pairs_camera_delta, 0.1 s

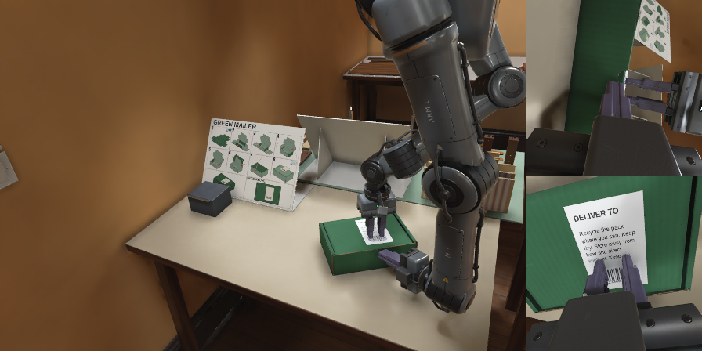R 320 161 1095, 11 86 49, 99 -14 2, 21. L 331 216 1037, -48 -23 85, -12 -94 -32, 0. Base. Camera 1565, -11 -87 -48

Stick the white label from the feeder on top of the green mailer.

R: position x=+1 y=+7 z=-10 rotation rx=-0.8 ry=+0.0 rz=+0.2 | L: position x=+0 y=+0 z=+1 grip=+1
